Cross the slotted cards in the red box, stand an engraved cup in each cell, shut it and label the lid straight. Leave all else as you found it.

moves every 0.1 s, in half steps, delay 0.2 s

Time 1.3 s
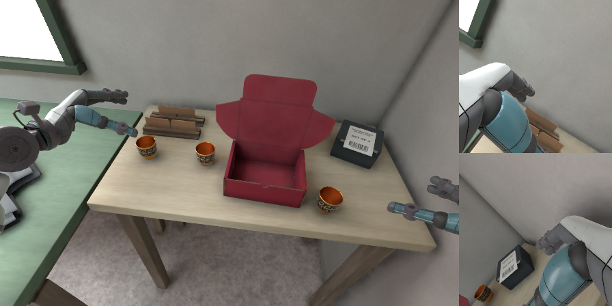C544 R599596319456536582589505545119t521486652i530630654m506630655e575610155 L436590376580542543541513410119t521513652i530370654m506370654e381599219

hold
B499501500
B497505500
B495511500
B492517500
B490523500
B488527500
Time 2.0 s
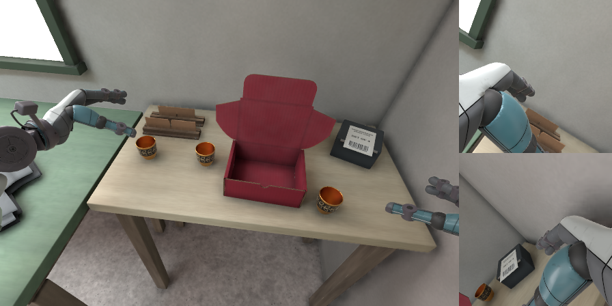C544 R597596319456536582589505545119t521486652i530630654m506630655e573610154 L434589375580542543541513410119t521513652i530370654m506370654e379599219

B486531501
B484533501
B483536500
B482537500
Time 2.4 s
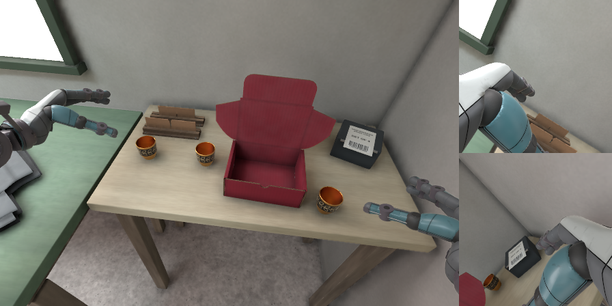C544 R585596318456536582589505545119t521486652i530630654m506630655e561610154 L422590375580542543541513410119t521513652i530370654m506370654e368599218

B482538500
B482538501
B483537500
B484535500
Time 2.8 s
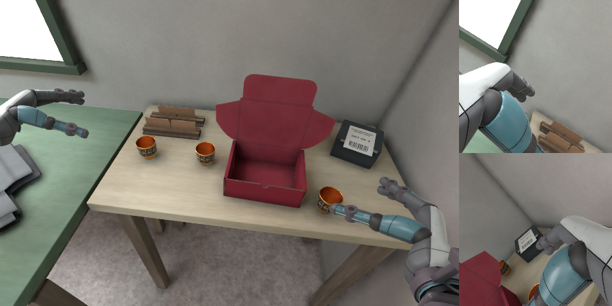C544 R568596317456536582589505545119t521486652i530630654m506630655e545610153 L404590374580542543541513410119t521513652i530370654m506370654e351599217

B485532500
B487528501
B489524501
B491519500
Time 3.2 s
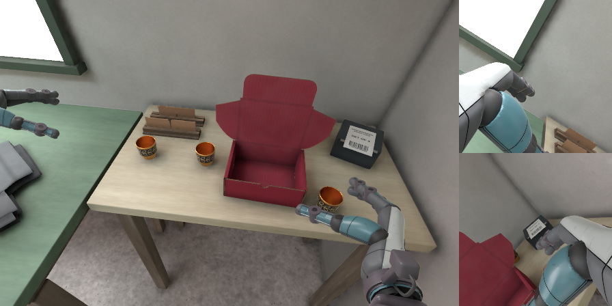C544 R551596317456536582589505545119t521486652i530630654m506630655e528610152 L388590373580542543541513410119t521513652i530370654m506370654e334599216

B493514500
B496508500
hold
hold
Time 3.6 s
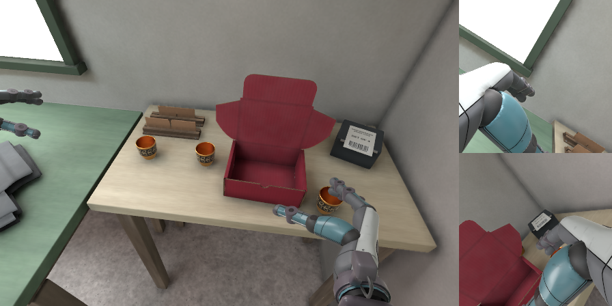C544 R542596316456536582589505545119t521486652i530630654m506630655e519610152 L378590372580542543541513410119t521513652i530370654m506370654e325599215

L507496506497504503500t500499500i500501500m500501500
L509492511493508505500t500496501i500504501m500504500
L517484523491516509500t500493501i500507501m500508500
L527480532486522513500t500491501i500509501m500510500
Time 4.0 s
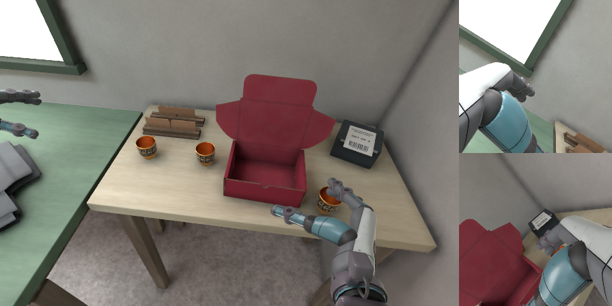C544 R542596316456536582589505546119t521486652i530630654m506630655e518610152 L379589372580543542540513409119t521513652i530371654m506370654e324599216

L539476539482524519500t500490500i500510500m500510500
L549476542481522522500t500490500i500510500m500510500
L557476545483520525500t500490500i500510500m500511500
L563478542484518527500t500489500i500510500m500511500
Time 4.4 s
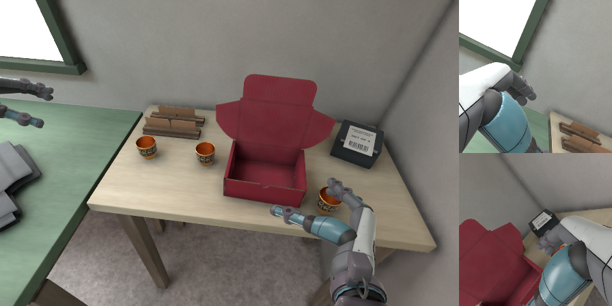C544 R541596316456536582589505546119t521486652i530630654m506630655e518610152 L384586377581553526527507404101t522503653i530382655m506381654e312592232

L567480542484516529500t500489500i500510500m500511500
L571484543487514530500t500489500i500510500m500511500
L570488539491510528500t500490500i500511500m500511500e492436630
L566492534492508527500t500490500i500511500m500511500e504444617
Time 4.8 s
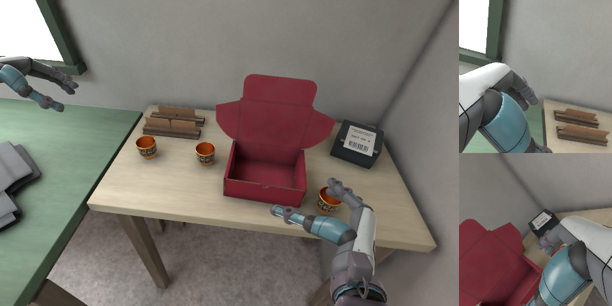C544 R541596316456536582589505545119t521486652i530630654m506630655e518610152 L396583386572569508513498401074t522490653i530395655m506395654e304581260

L562494531493506525500t500491500i500511500m500511500
L562498531493506525500t500491500i500511500m500511500e550494598
L564502531494506527500t500491500i500511500m500511500e580526591
L574502533495506528500t500490500i500507500m500505500e604542592
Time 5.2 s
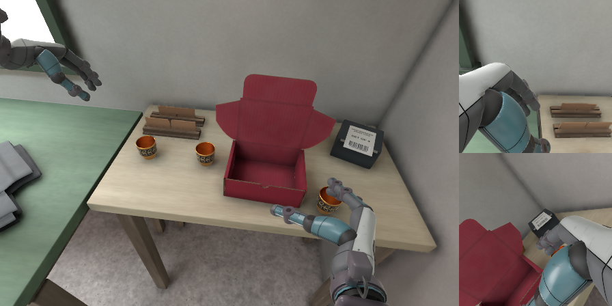C544 R541596316456536582589505545119t521486652i530630654m506630655e518610152 L409581393557582499508494401048t522477653i530409655m506409655e305570285

L583506535496506530500t500490500i500506500m500505500e608530594
L589510537497506532500t500497499i500505499m500502499e604508596
L590516539499506533500t500501500i500502500m500501500
L587520538502508534500t500499500m500502500
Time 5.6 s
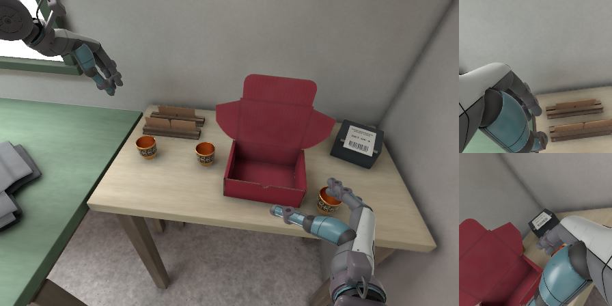C544 R541596316456536582589505545119t521486652i530630654m506630655e518610152 L423583400539592494505491401027t522466653i530420655m506418655e324576304

L587526538504508533500t500496499i500503499m500501500
L586530536508508532500t499500500i500500499m500501500
L586536536509510531500t500498500i500499500m500501500
L581540534514512531500t500495499i500502499m500502499
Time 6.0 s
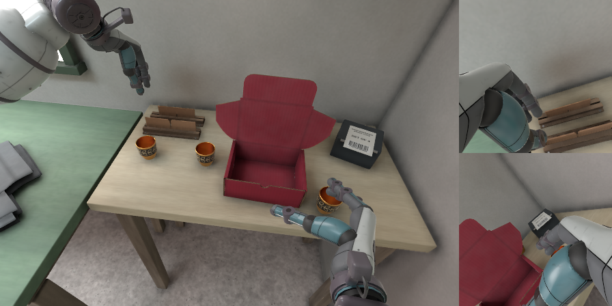C544 R541596316456536582589505545119t521486652i530630654m506630655e518610152 L440587408516598492502492400022t522464653i530423655m506421654e345575322

L576542534515512528500t501487497i500508498m500504499
L568546531518514525500t500500501i500499500m500500501
L562546527519514524500t500505502m500498501
L546540521517512519500t499507502m500498501
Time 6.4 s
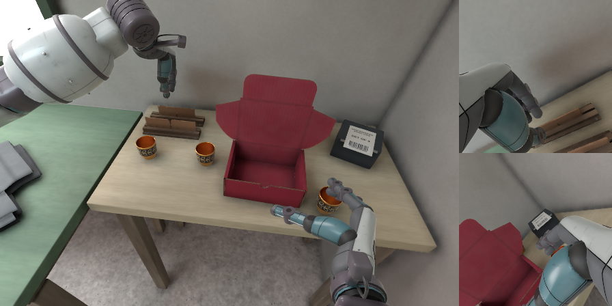C544 R541596316456536582589505545119t521486652i530630654m506630655e518610152 L456595415493600500496500400013t522458652i530426653m506423654e364573331

L531528515512508512500i500498501m500499500
L514516507506506504500
L504508500
L500502500502502499500
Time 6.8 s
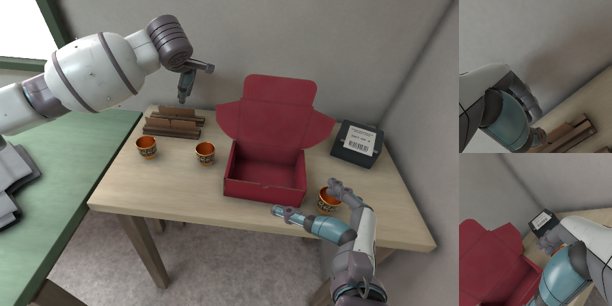C544 R542596316456536582589505546119t521486652i530630654m506630655e518610152 L465602421479597512487509401020t521462653i530422654m506422655e374573334

L500502500502500499500
hold
Rt500501500i500499500m500499500
R499500503498502496500t500504501i500496501m500496500 L497506499
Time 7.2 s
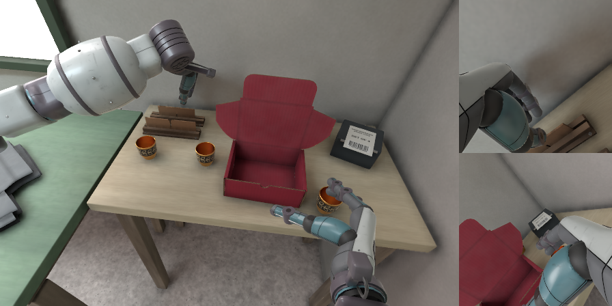C544 R541596316456536582589505546119t521486652i530630654m506630655e518610152 L466603421479597513485510402021t521463653i530422655m506422655e374574333

R499500507497504493500t500507501i500493501m500493500 L495516498
R497500517492508486500t500509501i500491501m500490500 L492530497
R494500527485514480500t500510500i500490500m500489500 L492540497499500498500e490508491
R495498533479516477500t500510500i500490500m500489500 L495544498
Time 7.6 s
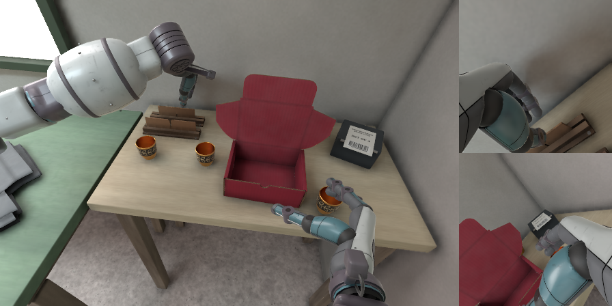C544 R541596317458538582590503544115t521490653i530625655m506626654e517611153 L466604421479597514485511402021t521463653i530422655m506422655e373575333

R497496537476514476500t500510500i500490500m500489500 L496542502t500498500i500501500m500501500
R498494536473510475500t500511500i500490500m500489500 L500534500t500495500i500505500m500504500
R499494533470506476500t500511500i500490500m500489500 L502522499t500494500i500506500m500505500
R500492530467500480500t500511500i500490500m500490500 L502510499t500494500i500506500m500505500
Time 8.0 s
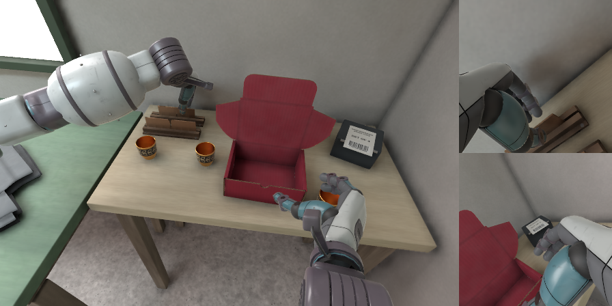C544 R541596323473554580593495536088t522503653i530612655m506612654e507618167 L464613421480597513486510402020t521462653i530422655m506422655e372577331

R502490530464496483500t500510500i500489500m500490500 Lt500495500i500506500m500505500
R505490526464490488500t500510500i500489500m500489500e584492585 L500502500t500495500i500506500m500505500
R508488523465484491500t500509500i500489500m500489500e591484578 Lt500495500i500506500m500506500
R510490517468478497500t500509500i500489500m500489500e591478567 Lt500495500i500505500m500506500
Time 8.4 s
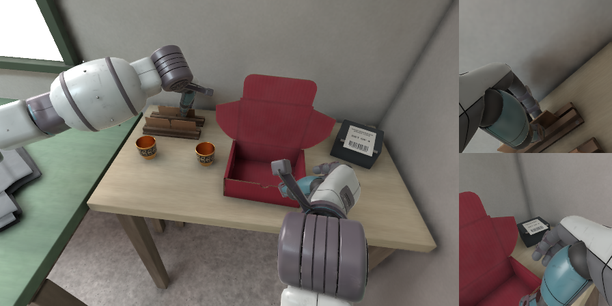C544 R542596328483574566592489536061t522517653i530598655m506599655e514620185 L465616420480597513485510402007t521455654i530429655m506428655e372578330

R512488512471472500500t500509500i500489500m500489500e586474560 Lt501493498i500506498m500502499
R513488510475470502500t500510500i500493500m500489500e582472547 L500494500t502481492i500512494m500504496
R514490507477468503500t500510500i500493500m500495500e574470539 L500486500t504471487i499518491m500507495
R515490504483466505500t500502500i500497500m500499500e567468527 L499468498500502500500t504471487i499520491m501509496
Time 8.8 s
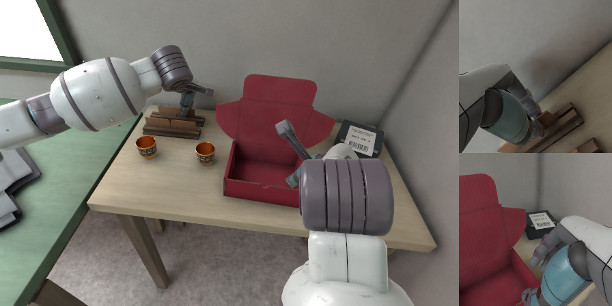C544 R543594332478587545586495551036t522528653i530584655m506585655e531616199 L465616420480597513485510402000t521453654i530433656m506433655e372578330

R514492502485464506500t500507498i500491498m500496499 L498458495500506500500m501509496
R515494500490462507500t500501500i500498500m500498500 L492450488500514500500
R516494497492462508500t500501500i500499500m500499500 L489454481499524498500m500510495
R516496497496462506500t500507499i500496499m500498499 L487462475499534498500e438478499
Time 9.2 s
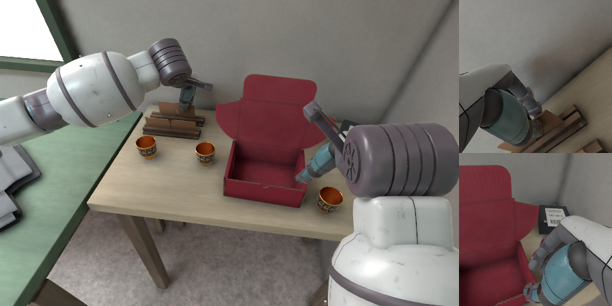C544 R546593332467591526571506570021t522536653i530577655m506579655e546610206 L465611420480597514484510402000t522450653i533434655m506432654e371576331

R516496497498462505500t500501500i500501500m500499500 L486468473499538498500e432476495
R516500497501462506500t500502500i500500499m500499500 L486474473499538498500e433476492
R516502497502462505500t500498501i500504501m500501501 L486480473498538496500
R516502497505462502500 L487486475499538498500
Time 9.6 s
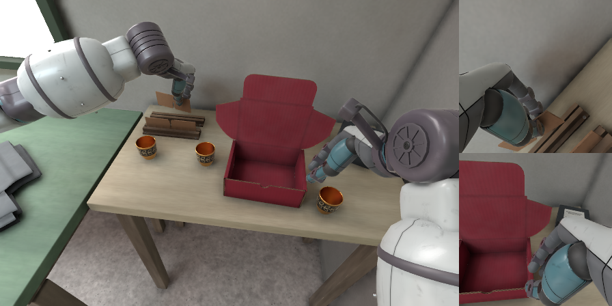C544 R548592331459590512549511587013t522541652i530573654m506576654e555604206 L462602415484597518463511408000t522451653i534435654m506432654e360572331

R517502495507462501500 L487488475499540498500
R517504495509464500500 L488492477499540498500
R515504495511464500500 L488494477501538497500
R515506495512464497500 L488496479501538497500
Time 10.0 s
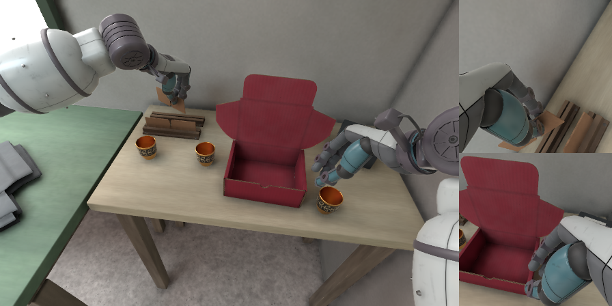C544 R552592329455589502523509597017t522539653i530577655m506577655e562600206 L460599410490597521440511421000t522451653i534435654m506432654e348568329

R518508496514464496500 L489498481499540498500
R516508497513466494500 L490500483499540498500
R515510495515466494500 L490502483500540500500e464468498
R515510495516466491500 L490504483500538500500e468468501
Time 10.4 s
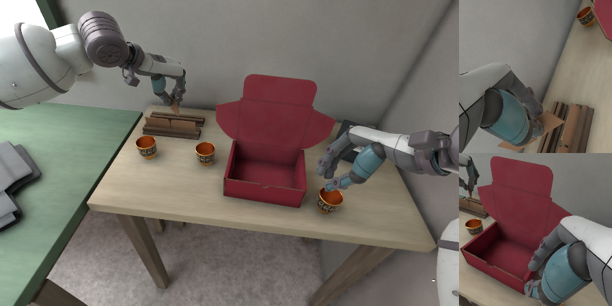C544 R555593328457590498497501600017t522539653i530577655m506577655e566597205 L458597406497597524420512441000t522451653i534435654m506432654e338563327

R516512497517468490500 L490504483500538500500i495520491
R516512497519470489500 L491506484500540500500
R516514497518470487500 L492506486500540500500
R515514495518470486500 L494506485498540501500
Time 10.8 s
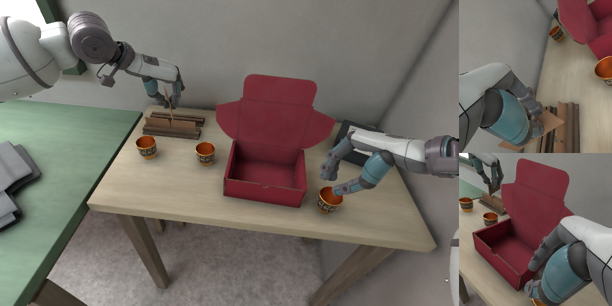C544 R558595328463593498472491596017t522539653i530577655m506577655e568595205 L456598402503597525407512465000t522451653i534435654m506432654e331557326

R516514497520472485500 L494508485498538501500
R516516497521474484500e498502495 L494506487500538500500
R514518498521474482500 L493506490500536500500
R514518498522474481500 L497502493500528500500
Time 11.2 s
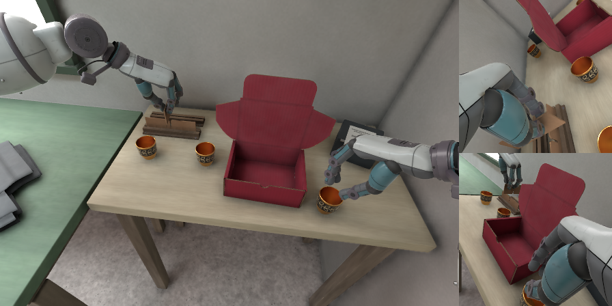C544 R562598327472596505451482585017t522539653i530577655m506577655e569594204 L455599399509597524401511492000t523452653i535436654m506432654e329554327

R516518497522476481500 L498502495498520501500
R516520497522478479500 Lt504470487i494519490m501511494
R515518500522480479500
R511514500519486483500
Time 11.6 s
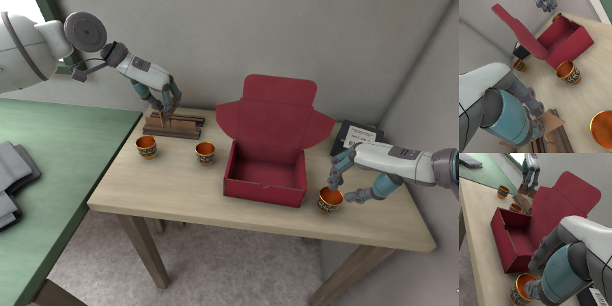C544 R566602327483597516434476571017t522539653i530577655m506577655e569594202 L454600397514597522401511513000t523452653i535436654m506432654e330554327

R506510499513490490500 Li503517493m500509496
R504504498507494495500
R502502499501498497500
L500500500500502500500i499520490
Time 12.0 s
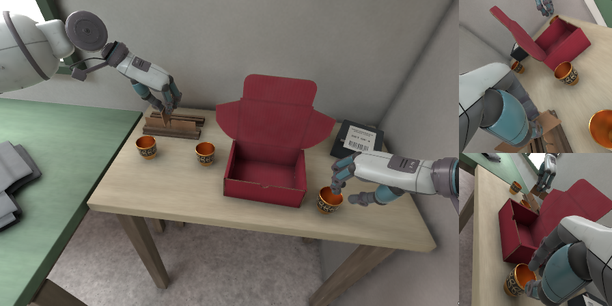C544 R569605327492596528424476560017t522539653i530577655m506577655e569595199 L454600397514597521402511514000t520451653i526434654m506433653e331554328

hold
hold
Li495520490m501510495
hold
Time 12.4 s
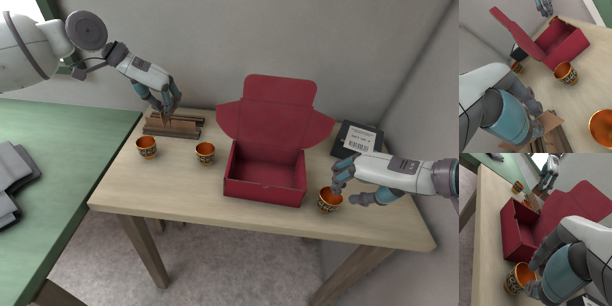C544 R569605327493596528423477559017t522539653i530577655m506577655e569595199 L454600397514597521402511515000t523451653i534435654m505432654e331554328

L500502500500498500500
L500504500501496502500t506471487i499519492
L500506500502494504500
L498510501503490503500
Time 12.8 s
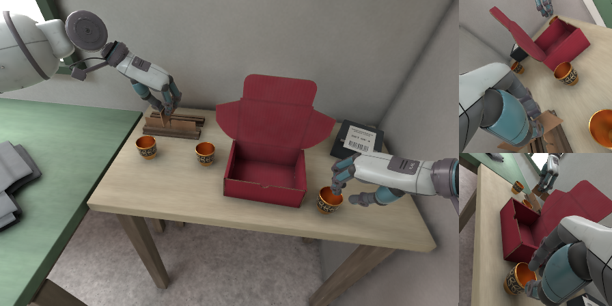C544 R569605327493596528423477559017t522539653i530577655m506577655e569595199 L454600397514597521402511514000t521451653i529435654m506433654e331554328

L497514499503488503500
L499520498503490503500
L500522500503492503500
L500528500
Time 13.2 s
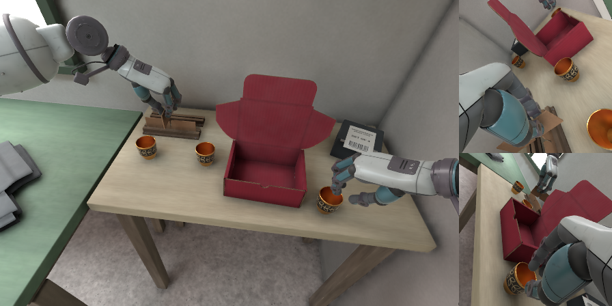C544 R569605327493596528423477559017t522539653i530577655m506577655e569595199 L454602397510597523401508508000t522451653i530434655m506433654e330554327

L500528500500498500500
L500528500496500500500e505504502
L498526501492500501500
L499522503492500501500
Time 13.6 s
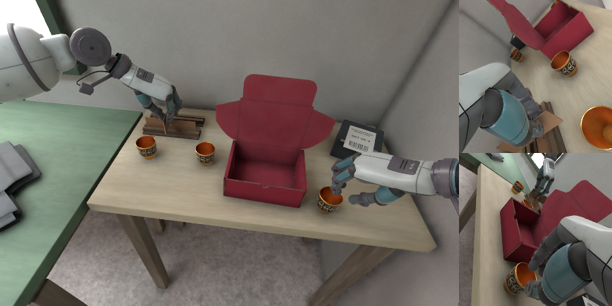C544 R569605327493596528423477559017t522539653i530577655m506577655e569595199 L454607397508597525400507505000t522451653i530434655m506433654e330556326

L501514502494500501500
L500506500
L500498500502500499500
L498488501506500499500
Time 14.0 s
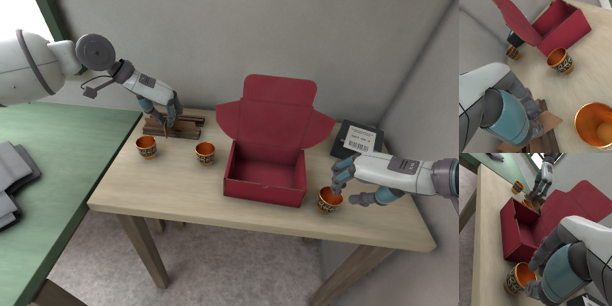C544 R569605327493596528423477559017t522539653i530577655m506577655e569595199 L454612397508598520400507504000t522451653i530434655m506433654e331557327

L501476497511500500500
L502462490511500500500
L507456475510498498500
L518452448512496497500
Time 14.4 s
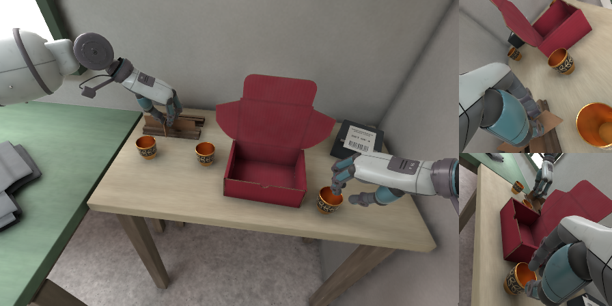C544 R569605327493596528423477559017t522539653i530577655m506577655e569595199 L454609397508597524400507505000t522451653i530434655m506433654e330556326

L530456419515494500500
R500500500 L540456403514492502500
L546458401507490506500
L555460403501490508500
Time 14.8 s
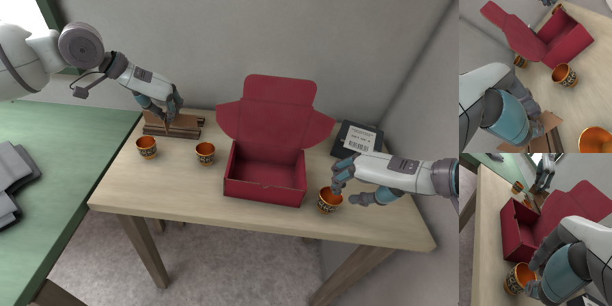C544 R569605327493596528423477559017t522539653i530577655m506577655e569595199 L457600387508594532400508503000t522451653i530434655m506433654e326554324

L562464409496492511500
L571466414491494510500
L579470421490494511500t504471488i499520491
L589478430487498510500
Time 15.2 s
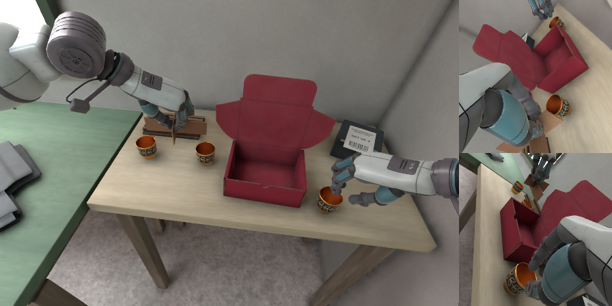C544 R569605327493596528423477559017t522539653i530577655m506577655e569595199 L468591367501594535400503496000t522451653i530434655m506433654e332558327

L598484439488500508500
L603490452490504502500i502519492m501509496e613516533
L608498463491508500500
L609504475493510494500
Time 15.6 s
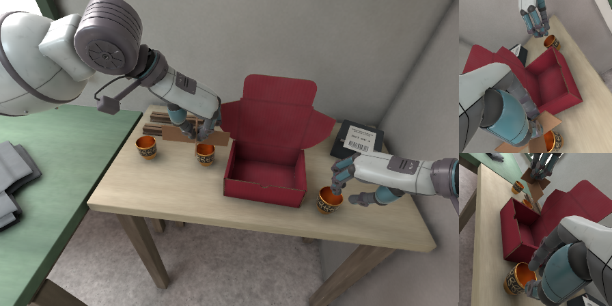C544 R569605327493596528423477559017t522539653i530577655m506577655e569595199 L486586352494596528400496494000t520451653i526434654m506433654e354563335

L612512485498512490500
L608516496501516487500
L597516501502516484500
L570514504502512486500
